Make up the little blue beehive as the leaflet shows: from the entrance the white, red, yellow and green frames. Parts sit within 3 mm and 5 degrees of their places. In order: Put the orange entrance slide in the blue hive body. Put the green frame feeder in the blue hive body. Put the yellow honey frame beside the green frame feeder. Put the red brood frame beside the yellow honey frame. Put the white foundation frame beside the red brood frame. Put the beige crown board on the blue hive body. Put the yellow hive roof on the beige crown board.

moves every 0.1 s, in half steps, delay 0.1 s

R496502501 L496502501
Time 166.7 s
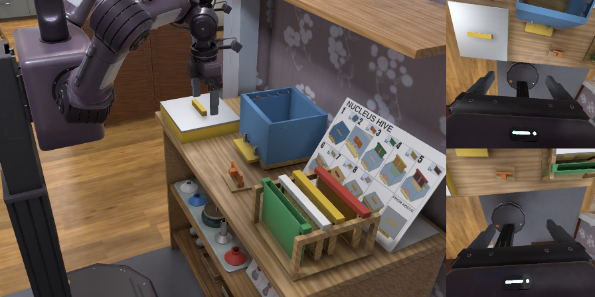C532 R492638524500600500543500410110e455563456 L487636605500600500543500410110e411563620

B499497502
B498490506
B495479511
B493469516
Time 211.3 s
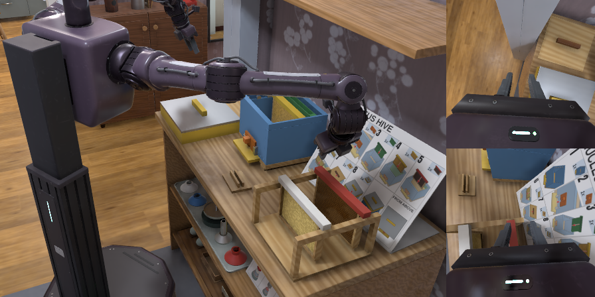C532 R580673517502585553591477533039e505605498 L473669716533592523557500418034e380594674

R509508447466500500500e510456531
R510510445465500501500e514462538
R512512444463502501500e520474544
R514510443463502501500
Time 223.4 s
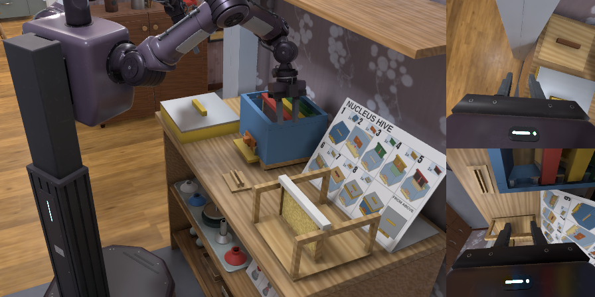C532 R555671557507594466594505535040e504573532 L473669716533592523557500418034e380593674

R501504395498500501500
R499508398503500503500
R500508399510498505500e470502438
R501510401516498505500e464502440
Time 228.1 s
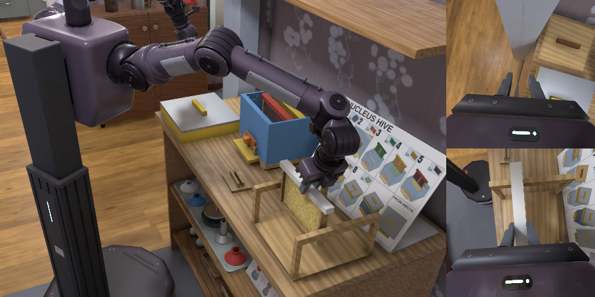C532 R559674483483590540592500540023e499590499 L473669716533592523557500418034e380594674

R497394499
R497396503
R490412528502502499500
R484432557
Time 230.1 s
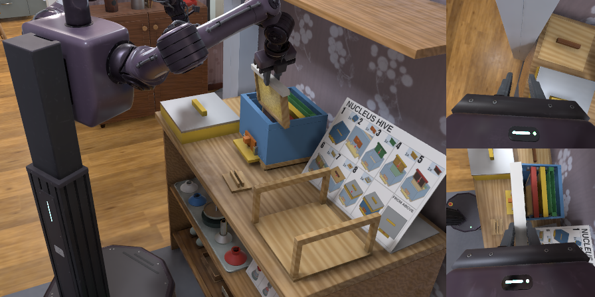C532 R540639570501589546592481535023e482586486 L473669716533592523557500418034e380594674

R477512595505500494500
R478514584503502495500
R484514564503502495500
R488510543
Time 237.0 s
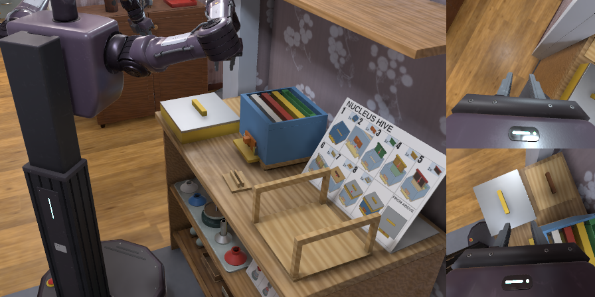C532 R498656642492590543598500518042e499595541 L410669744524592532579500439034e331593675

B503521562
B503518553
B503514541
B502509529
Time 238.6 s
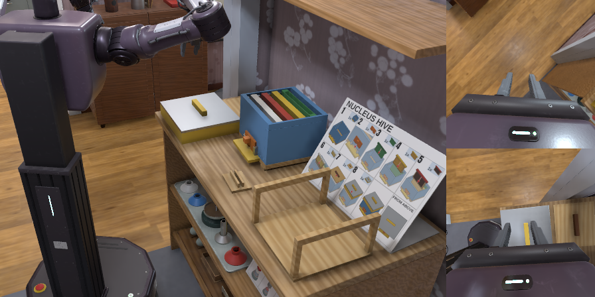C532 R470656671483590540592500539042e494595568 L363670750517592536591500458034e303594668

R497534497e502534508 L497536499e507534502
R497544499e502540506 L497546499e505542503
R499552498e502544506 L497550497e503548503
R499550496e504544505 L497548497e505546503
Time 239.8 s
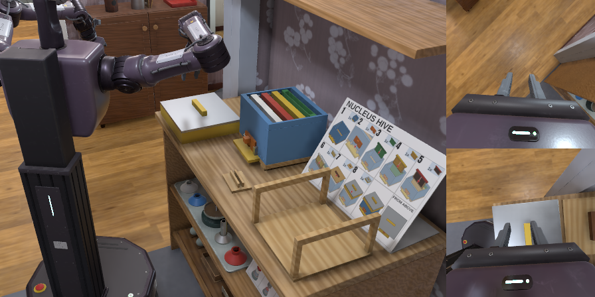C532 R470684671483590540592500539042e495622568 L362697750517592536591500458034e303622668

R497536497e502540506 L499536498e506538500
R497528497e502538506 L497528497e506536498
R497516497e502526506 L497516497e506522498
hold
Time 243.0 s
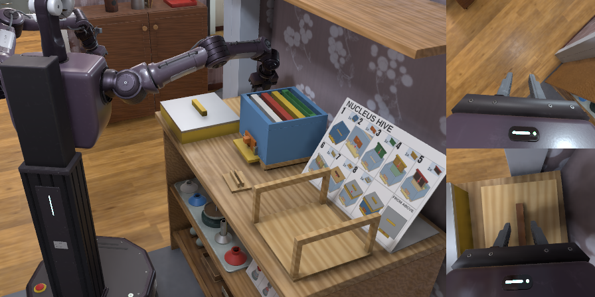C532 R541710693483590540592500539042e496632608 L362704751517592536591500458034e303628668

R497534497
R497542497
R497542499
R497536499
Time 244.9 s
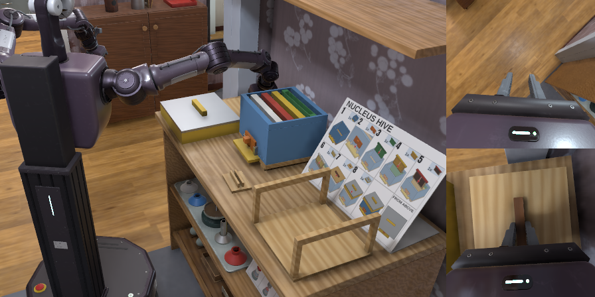C532 R541722693483590540592500539019e497637610 L362704751517592536591500458034e303628668

R498452494
R498422486502500499500
R497404478
R500394473
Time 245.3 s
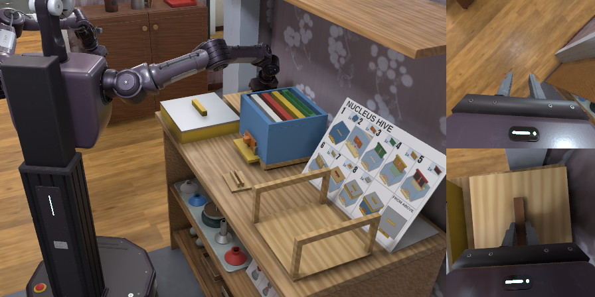C532 R541713692483590540592500539019e496633607 L363704751517592536591500458034e303628668

R501396470
R501396470500502500500
R501396468
R502400460
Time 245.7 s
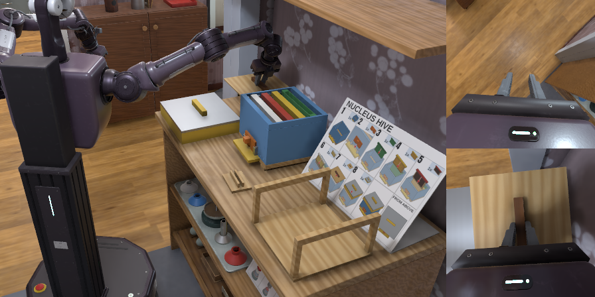C532 R542690686483590541592500538019e493623603 L362704751517592536591500458034e303628667

R505408450
R510424432500502500500
R516442416
R518464404
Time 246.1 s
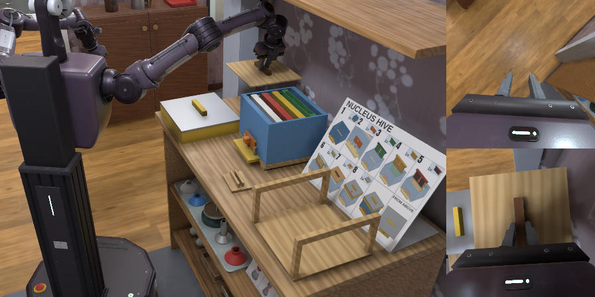C532 R544671675484590541593500537019e489614598 L362704751517592536591500458034e303628668

R520482397
R522496395500502500500
R520500395
R520502395
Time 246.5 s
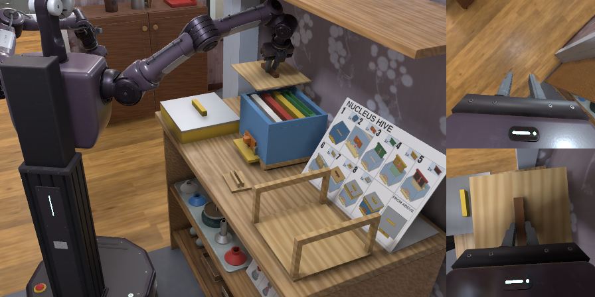C532 R549666653484590542593500536019e487610588 L362704750517592536591500458034e303628668

R520504395497502499500
R520506395
R517508394
R513512402
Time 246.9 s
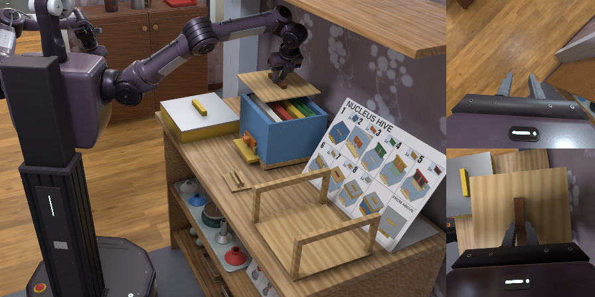C532 R554667630485590541594500535019e486609580 L362704750517592536591500458034e303628668

R508516412
R504516432500502500500
R499514456
R497508478
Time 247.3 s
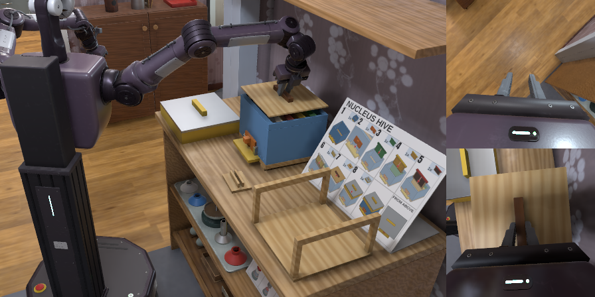C532 R557671611485590542594500534019e485610573 L362704750517592536591500458034e303628668

hold
hold
hold
R497500497
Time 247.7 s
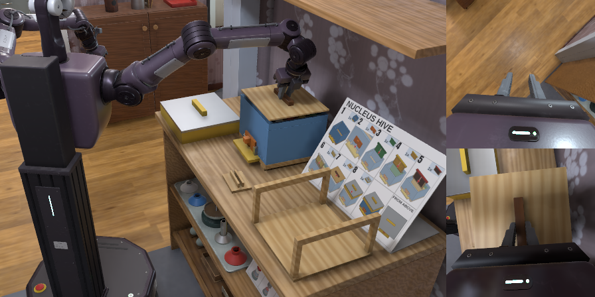C532 R557671609485590541594500535019e485610573 L362704751517592536591500458034e303628668

hold
R497504499
R496510501
R494514502
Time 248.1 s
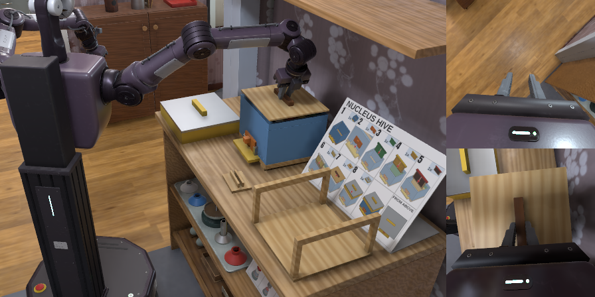C532 R557672609485590541594500535019e485610573 L362704750517592536591500458034e303628668

R496516499
R497514499500500500513
hold
hold
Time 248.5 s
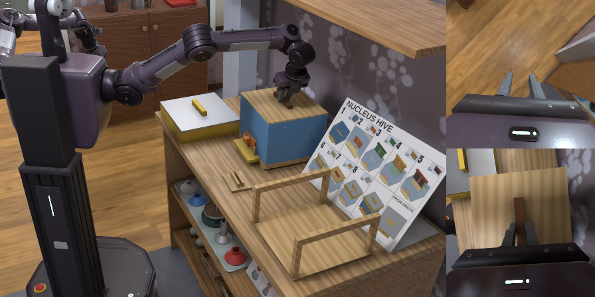C532 R557675610485590541594500535019e486612571 L362704750517592536591500458034e303628668

hold
hold
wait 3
R497480497
R492460500500500500512
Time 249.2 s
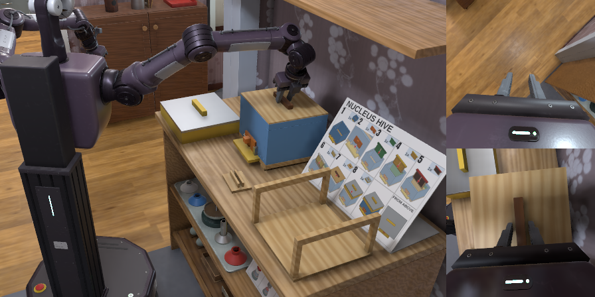C532 R557675610485590541594500535032e485611572 L362704750517592536591500458034e303628668

R473452513503500501500
R450458528505498503500
R431480540509498501500
R419504548511498503500
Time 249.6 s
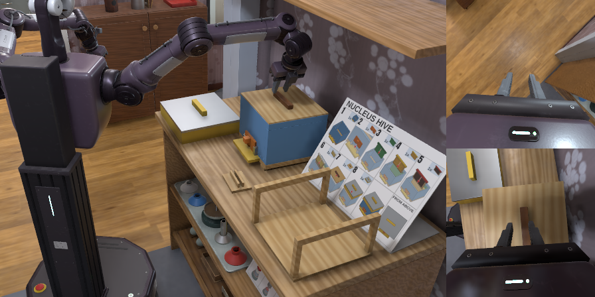C532 R552666613484589542594500535038e481607571 L362704751517592536591500458034e303628668

R415512550511498503500
R414514552509498503500e491548425
R414518554509498503500e494550441
R414520554509496503500e502556451
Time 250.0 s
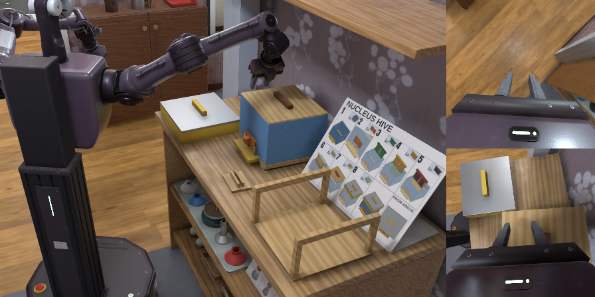C532 R534667624482585549593499536044e478615551 L362704750517592536591500458034e303628668

R414522554509496503500
R416526552509498503500
R419532550508498504500
R421534550508498504500
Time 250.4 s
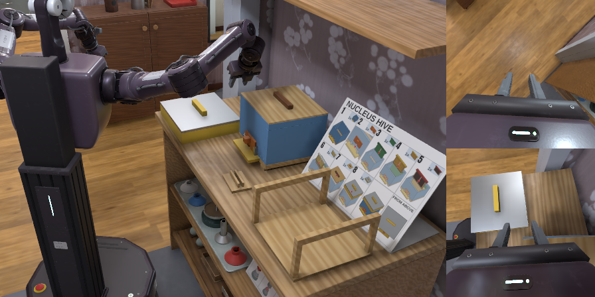C532 R513673638479581555593498538044e479632540 L362704750517592536591500458034e303628668

R421542548508498504500
R424546545508498504500
R426552544508496504500
R429554541508496504500
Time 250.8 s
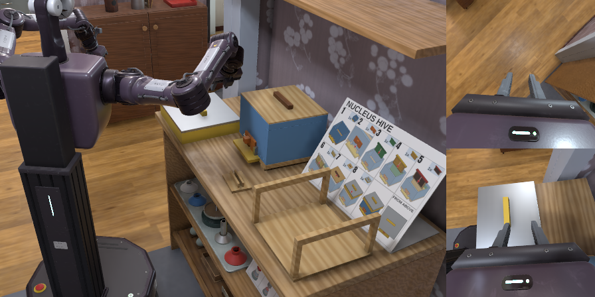C532 R496683650476577559592499539044e482642539 L362704750517592536591500458034e303628668

R434552537506498505500
R441548533506498505500
R457538524
R471526515503500501500
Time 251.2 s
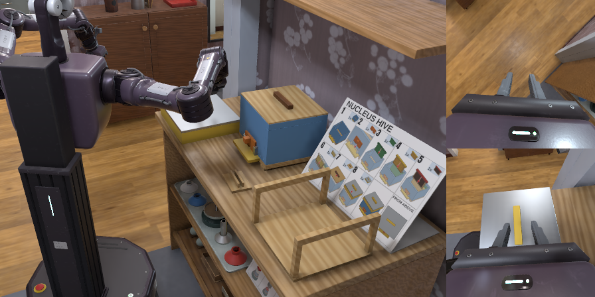C532 R483693657472574561591500541044e484646540 L362704750517592536591500458034e303628668

R483512507
hold
hold
hold
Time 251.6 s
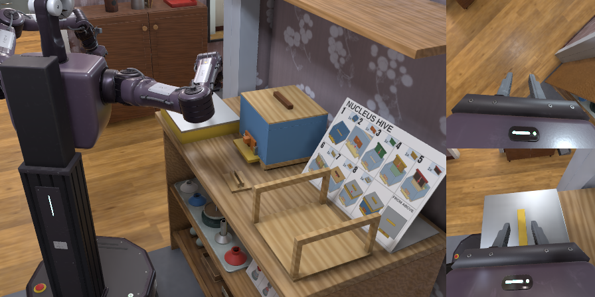C532 R480696660472573562591501541044e485647541 L362704750517592536591500458034e303628668

hold
hold
R499502498
hold
R499500498
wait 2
R497516499
R498534501501500497500
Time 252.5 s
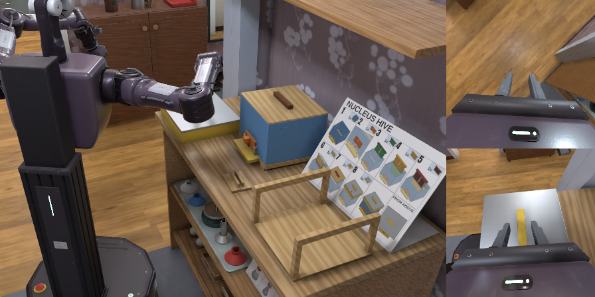C532 R480696660472573562591500541044e485646541 L362704750517592536591500458034e303628668

R497544499
R499544498
R499538498
R499530498
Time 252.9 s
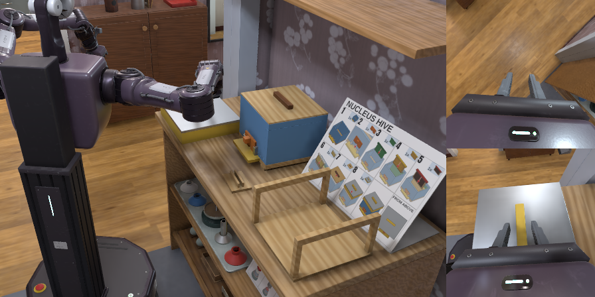C532 R480706660472573562591500541044e485646542 L362704750517592536591500458034e303628668

R497518497
hold
hold
R499500498500500500460
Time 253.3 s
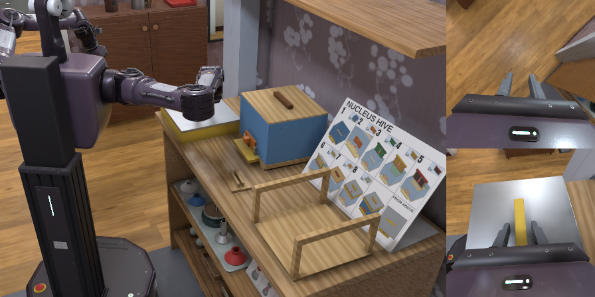C532 R480709660473573562591499541044e485646542 L362704750517592536591500458034e303628668

R499500498500500500460
R497500499500500500460
hold
hold
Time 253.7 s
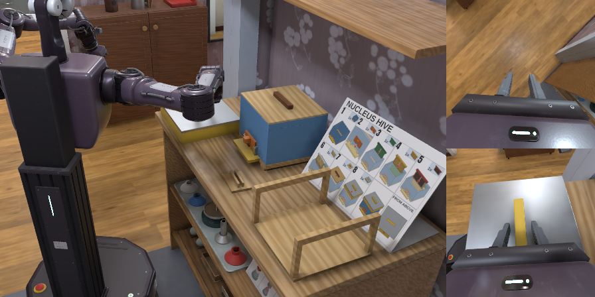C532 R480709660472573562591500541044e485646542 L362704750517592536591500458034e303628668

R497500499500500500468
hold
hold
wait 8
R497480499
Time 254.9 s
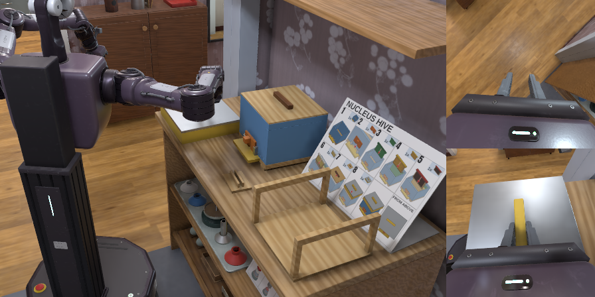C532 R480709660472573562591500541022e485646542 L362704750517592536591500458034e303628668

R497454499
R501424497e498506494
R504402492
R506392492
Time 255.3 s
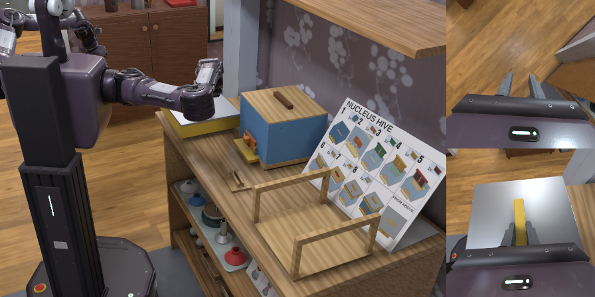C532 R480700660472574561591500541022e485646542 L362704751517592536591500458034e303628668

R506394492504502501500
R505396494
R506394494
R506394492502502499500
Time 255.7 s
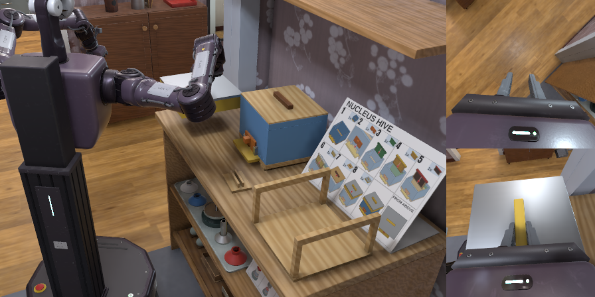C532 R482675658473574562592500540022e485644543 L362704751517592536591500458034e303628668

R506394492e511470522
R510398486504502501500e495454512
R521402479e478438496
R539418463e462432485
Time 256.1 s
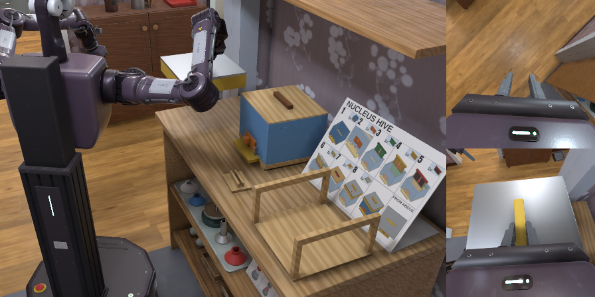C532 R484656656473574562592500539022e486638545 L362704751517592536591500458034e303628668

R553442448502502499500e458444480
R564472438502504499500
R571496434
R573510431
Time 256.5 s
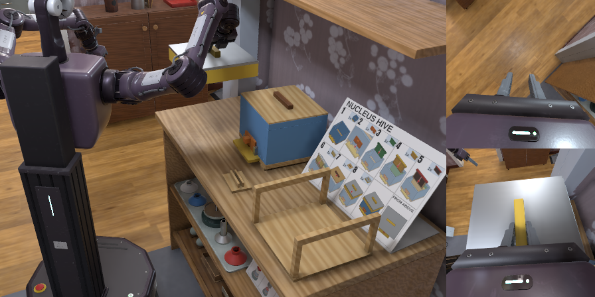C532 R497643644474573563592500539022e475624540 L362704750517592536591500458034e303628668

R572518429
R572520429500504500500
R573520431
R571520432499504498500
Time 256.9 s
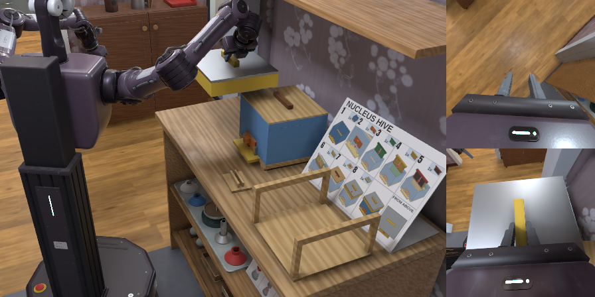C532 R512646631474573563592501538022e471619540 L362704750517592536591500458034e303628668

R573520431
R575518431502504499500
R576518434
R580516441500504500500
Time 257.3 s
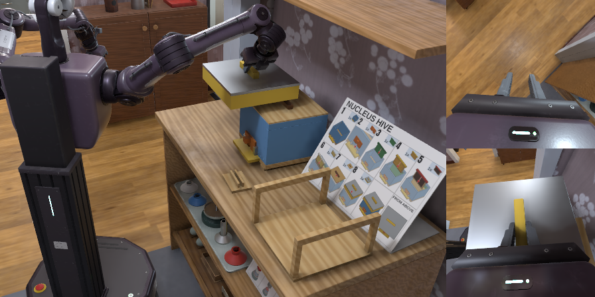C532 R529651617475573564593500537022e469610547 L362704751517592536591500458034e303628668

R584512453
R583504476
R577496497
R557494507
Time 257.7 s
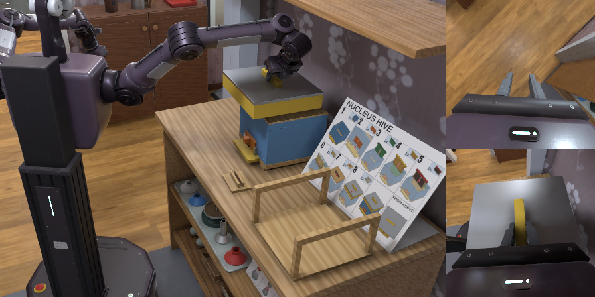C532 R547653608475573564593500536022e478607562 L363704750517592536591500458034e303628668

R536494508
R515494502
R501496497500502500500
hold
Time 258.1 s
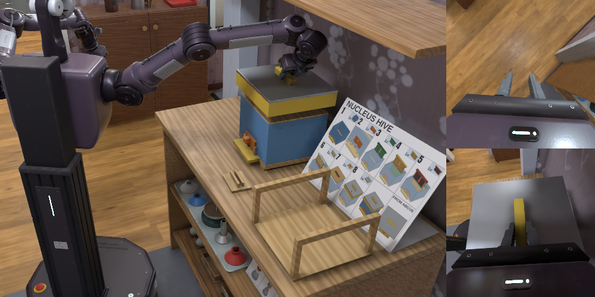C532 R557652610476573564593500536022e485611571 L362704751517592536591500458034e303628668

hold
R495506497502502499500
R494516495
R494522495
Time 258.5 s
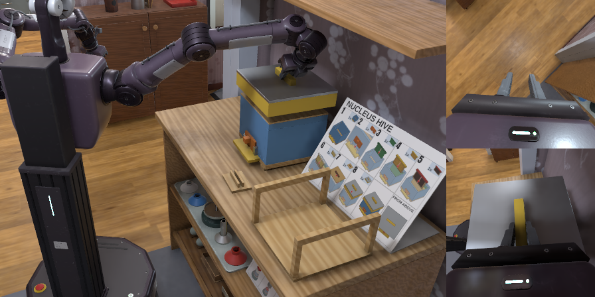C532 R557653610477573564594500534022e484611570 L362704751517592536591500458034e303628668

R497524497
R497526497
R495526497503500501500
R495526497
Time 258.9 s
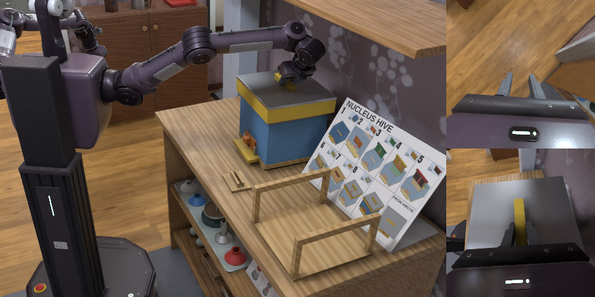C532 R557659609477573564594500534022e485613568 L362704751517592536591500458034e303628668

R495524497
R495520497
R496520499500500500512
R496512499
